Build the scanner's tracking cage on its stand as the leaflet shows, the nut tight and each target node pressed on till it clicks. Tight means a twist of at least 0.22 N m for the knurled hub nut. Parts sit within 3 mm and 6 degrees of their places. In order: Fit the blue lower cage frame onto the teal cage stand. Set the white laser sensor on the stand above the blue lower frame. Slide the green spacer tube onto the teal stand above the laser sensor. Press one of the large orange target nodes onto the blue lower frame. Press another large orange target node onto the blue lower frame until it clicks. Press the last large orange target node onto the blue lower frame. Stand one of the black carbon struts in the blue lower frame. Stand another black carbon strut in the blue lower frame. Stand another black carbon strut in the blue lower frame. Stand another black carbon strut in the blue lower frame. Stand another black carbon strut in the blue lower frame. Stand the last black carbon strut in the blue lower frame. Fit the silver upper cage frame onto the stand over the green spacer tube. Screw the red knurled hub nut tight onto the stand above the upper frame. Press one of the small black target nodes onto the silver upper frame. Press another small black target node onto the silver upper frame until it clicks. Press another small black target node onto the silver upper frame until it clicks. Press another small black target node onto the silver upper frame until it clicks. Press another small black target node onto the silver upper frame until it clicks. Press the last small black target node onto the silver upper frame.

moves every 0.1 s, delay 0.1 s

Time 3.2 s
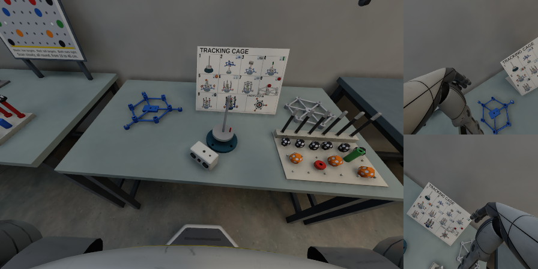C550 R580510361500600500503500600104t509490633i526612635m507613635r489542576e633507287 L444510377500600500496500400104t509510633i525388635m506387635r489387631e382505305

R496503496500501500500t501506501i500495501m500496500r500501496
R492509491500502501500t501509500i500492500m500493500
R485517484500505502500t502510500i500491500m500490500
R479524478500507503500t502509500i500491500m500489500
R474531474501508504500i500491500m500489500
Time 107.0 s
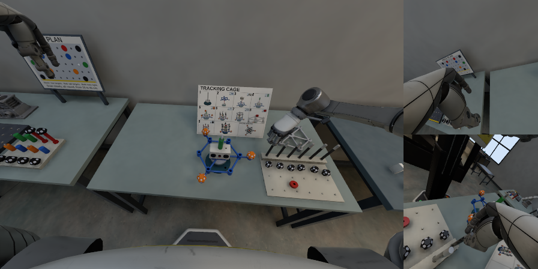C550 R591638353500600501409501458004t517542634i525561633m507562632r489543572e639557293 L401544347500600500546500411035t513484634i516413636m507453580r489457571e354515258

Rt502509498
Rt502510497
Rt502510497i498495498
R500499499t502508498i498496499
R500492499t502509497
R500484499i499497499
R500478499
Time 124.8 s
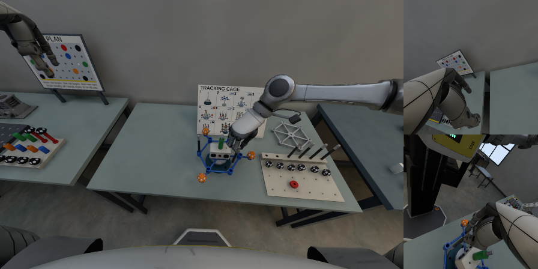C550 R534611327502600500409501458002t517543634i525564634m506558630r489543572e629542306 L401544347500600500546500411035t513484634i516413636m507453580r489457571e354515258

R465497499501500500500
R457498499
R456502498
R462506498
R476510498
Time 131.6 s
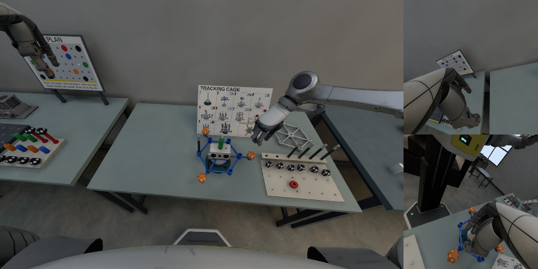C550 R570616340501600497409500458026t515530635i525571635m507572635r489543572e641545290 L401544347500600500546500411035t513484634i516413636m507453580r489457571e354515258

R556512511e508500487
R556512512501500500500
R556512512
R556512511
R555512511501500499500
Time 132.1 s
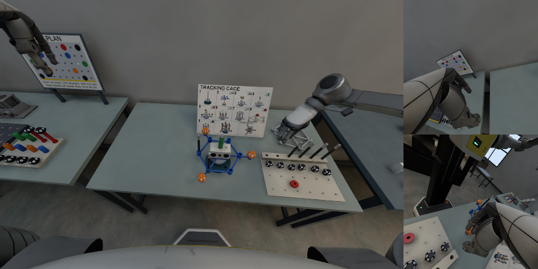C550 R599621346499600498409499458026t515530635i525571635m507572635r489543572e644546284 L401543347500600500546500411035t513484634i516413636m507453580r489457571e354515259

R551511510
R544510509501500499500
R531507506
R519505504
R510503502
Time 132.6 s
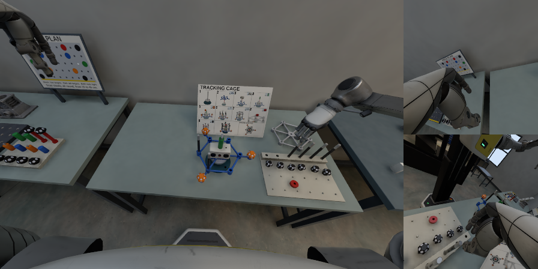C550 R619626351499600499409499458026t515530635i525571635m507572635r489543572e644550285 L401543347500600500546500411035t513484634i516413636m507453580r489457571e354515259

R505501500
hold
R500499499
hold
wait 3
R498499499
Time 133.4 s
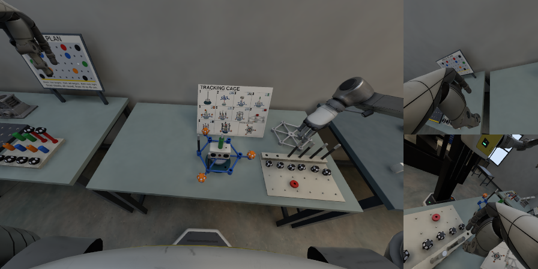C550 R620626351500600499409500458026t515530635i525571635m507572635r489543572e644550286 L401543347500600500546500411035t513484634i516413636m507453580r489457571e354515259

hold
R498499499
hold
hold
hold
R500506498
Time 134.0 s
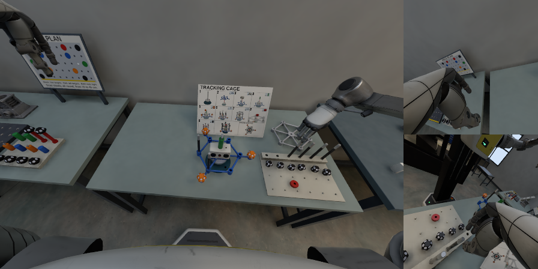C550 R620626351500600500409500458026t515530635i525571635m507572635r489543572e644550286 L401543347500600500546500411035t513484634i516413636m507453580r489457571e354515259

R501513497
R501518497
R500519498501500500500
R500517499
R500511499
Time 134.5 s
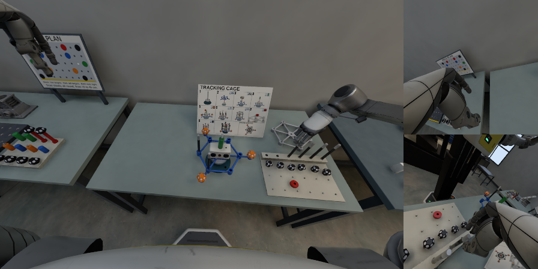C550 R620635351500600500409500458026t515530635i525571635m507572635r489543572e643554286 L401543347500600500546500411035t513484634i516413636m507453580r489457571e354515259

R499505499
R499502498
hold
R500500499
hold
hold
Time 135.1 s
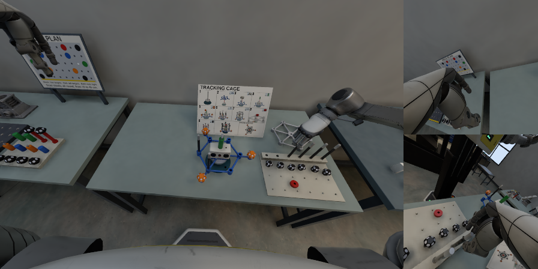C550 R620637351500600500409500458026t515530635i525571635m507572635r489543572e643556287 L401543347500600500546500411035t513484634i516413636m507453580r489457571e354515259

Rt501504500i500498500m500498500
Ri500496499m500496498
Rt501504500i500496499m500496498
Rt501505500i500496499m500496498
Rt501505500i500497500m500496499
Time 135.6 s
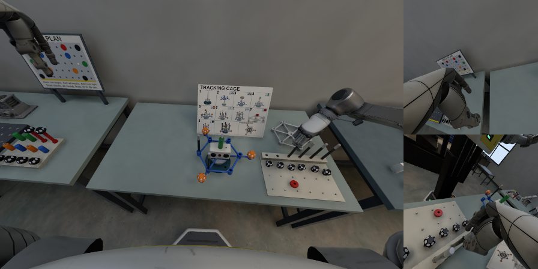C550 R620637351500600500409500458016t516535634i525567634m507567633r489543572e643555287 L401543347500600500546500411035t513484634i516413636m507453580r489457571e354515259

Rt501505500i500497500
Rt501505499i500497499m500497499
Rt501506499i500496499m500496499
Rt501506499i499496499
Rm500496498
Rt501506499i499496499m499496498
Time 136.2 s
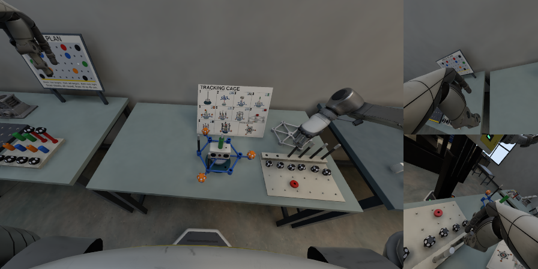C550 R620637351500600500409500458005t517541634i525562634m507562632r489543572e643555287 L401543347500600500546500411035t513484634i516413636m507453580r489457571e354515259

Rt501508498
R500497499
R500491499t502508498m500498499
R499484499t502508497
R499478499
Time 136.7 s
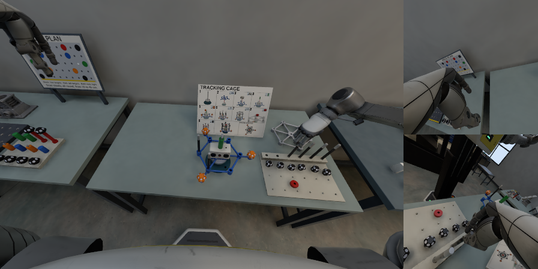C550 R620635351500600500409500458003t517543634i525562634m506562632r489543572e643554286 L401543347500600500546500411035t513484634i516413636m507453580r489457571e354515259

R497475499
R488474501
R476474504
R462476507
R451480508
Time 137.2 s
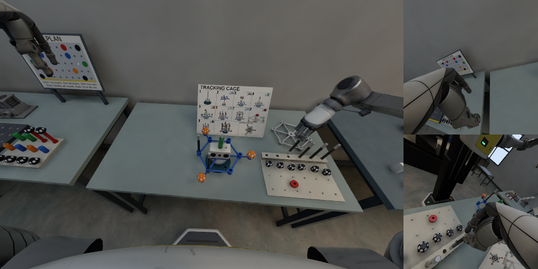C550 R614622352500600500409500458003t517543634i525562634m506562632r489543572e643548286 L401543347500600500546500411035t513484634i516413636m507453580r489457571e354515259

R445485509
R444488510
R444490510e483498524
R444491510
R443491510
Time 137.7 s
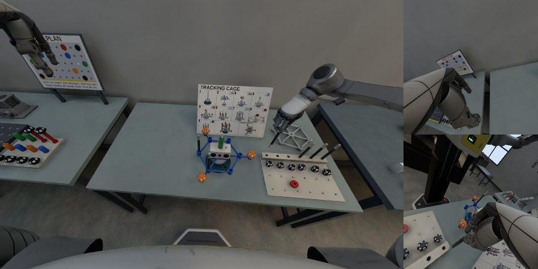C550 R585617358501600500409501458003t517543634i525562634m506562632r489543572e636547297 L401543347500600500546500411035t513484634i516413636m507453580r489457571e354515258

R443492510501500500500
R443491510
R444492510
R445492510
R445492509
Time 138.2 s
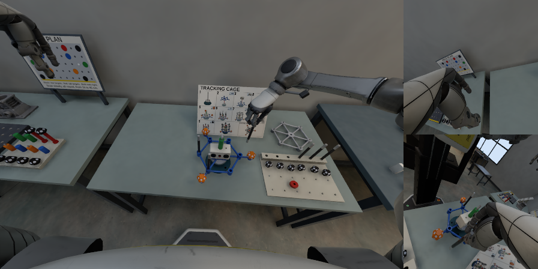C550 R556613364501600500409501458003t517543634i525562634m506562632r489543572e623548311 L401544347500600500546500411035t513484634i516413636m507453580r489457571e354515258

R445492509
R446493509501500500500
R449495509
R451497509
R455502508
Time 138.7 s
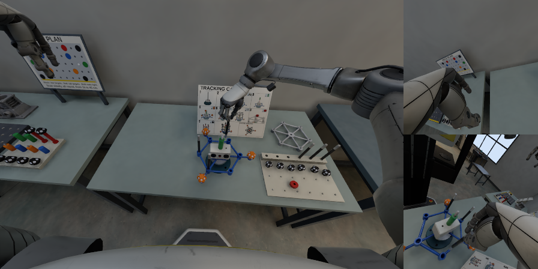C550 R528610369502600500409502458003t517543634i525562634m506562632r489543572e605549323 L401544347500600500546500411035t513484634i516413636m507453580r489457571e354515258

R461506506
R474509503
R487510501
R497507500
R501504499
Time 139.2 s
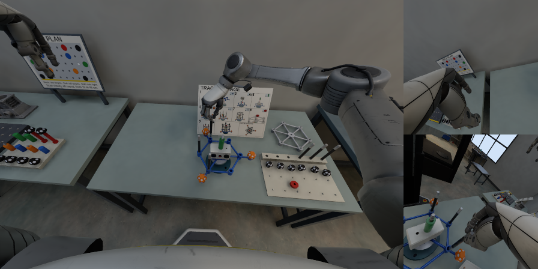C550 R514614372502600500409502458003t517543634i525562634m506562632r489543572e595552328 L401544347500600500546500411035t513484634i516413636m507453580r489457571e354515258

hold
hold
hold
hold
hold
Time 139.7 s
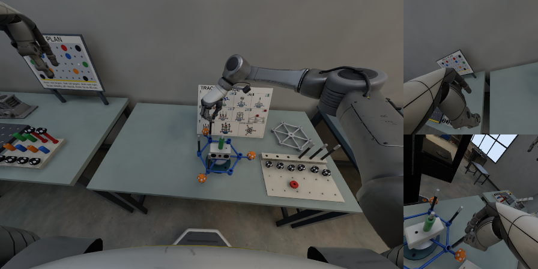C550 R513615372501600501409501458003t517543634i525562634m506562632r489543572e595552328 L401544347500600500546500411035t513484634i516413636m507453580r489457571e354515258

R502499498
R503499498
hold
hold
hold
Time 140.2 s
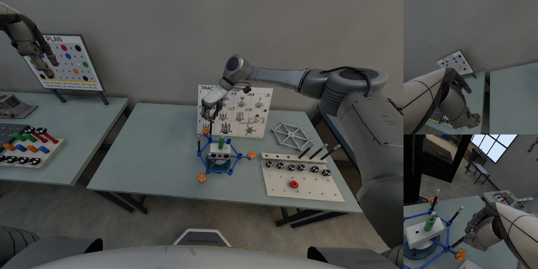C550 R514615372501600501409501458003t517543634i525562634m506562632r489543572e596552328 L401544347500600500546500411035t513484634i516413636m507453580r489457571e354515258

R501502499498500500500
R502506500496500501500
R502509500
R501510500499500500500
R501511498
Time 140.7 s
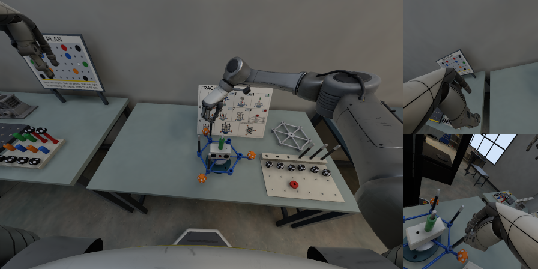C550 R514618372501600497409499458003t517543634i525562634m506562632r489543572e594555328 L401544347500600500546500411035t513484634i516413636m507453580r489457571e354515258

R501511498
R501510498
R501508499
R501506499
R501503499
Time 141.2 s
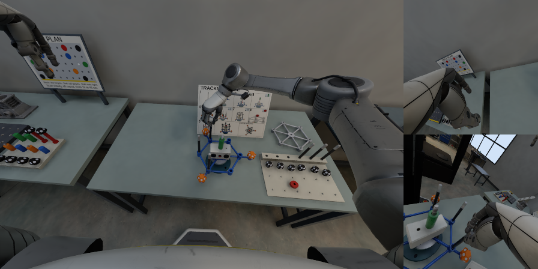C550 R514623372501600497409499458003t517543634i525562634m506562632r489543572e593558328 L401544347500600500546500411035t513484634i516413636m507453580r489457571e354515258

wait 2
Rt500502500i500498500m500499500
Rt500499500i500499500m500499500
Ri500501500m500501500
hold
Rt500500499i500502500m500502500
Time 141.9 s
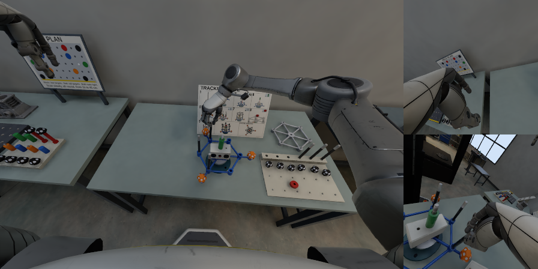C550 R514624372501600497409499458006t517541634i525563634m506563632r489543572e593558328 L401544347500600500546500411035t513484634i516413636m507453580r489457571e354515258

Rt500499500i500502500m500502500
Rt499495500i500506500m500506501
Rt498489500i500508501m500510502
Ri500507501m501509502
Ri500503501m501505502
R501497499m501501501
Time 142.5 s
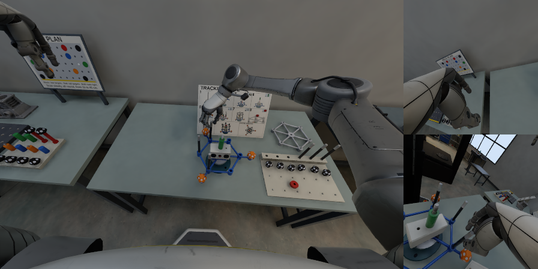C550 R514624372501600497409499458025t515531634i525572635m506573634r489543572e593558328 L401544347500600500546500411035t513484634i516413636m507453580r489457571e354515258

R501490499i500499500m500499501
R502481498m500498500
R506469497
R512460497m500499500
R523460495
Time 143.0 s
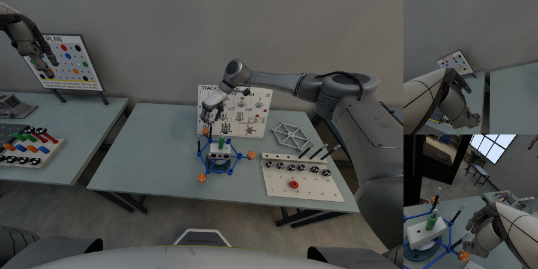C550 R515615372501600497409500458026t515530634i525571635m507572635r489543572e597551327 L401544347500600500546500411035t513484634i516413636m507453580r489457571e354515258

R534466493
R545478491e532485484
R552489490e534489481
R555500489500500500500e534497479
R555506489
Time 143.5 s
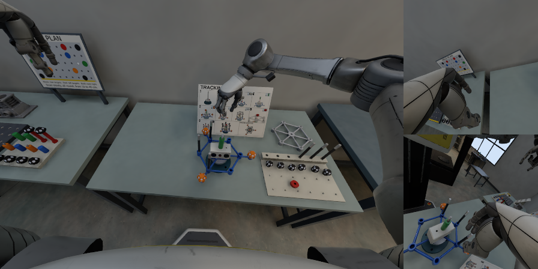C550 R535601368501600498409500458026t515530634i525571635m507572635r489543572e614543318 L401542347500600500546500411035t513484634i516413636m507453580r489457571e354515259

R554511489
R554512490
R554514489
R554514489500500500500
R554513489
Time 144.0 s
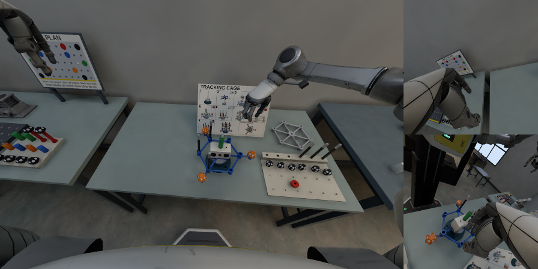C550 R563607363500600498409499458026t515530634i525571635m507572635r489543572e629544305 L401542347500600500546500411035t513484634i516413636m507453580r489457571e354515259

R554513489
R553513489
R553513489500500500500
R553513489
R553513490
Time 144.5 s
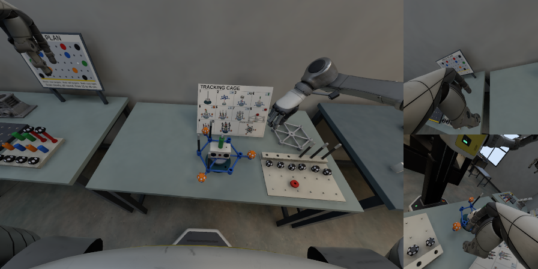C550 R591614358499600499409499458026t515530634i525571635m507572635r489543572e639547293 L401542347500600500546500411035t513484634i516413636m507453580r489457571e354515259

R553513490
R553513489e506503489
R553512489501500499500e507502490
R552512489e505504492
R546512490
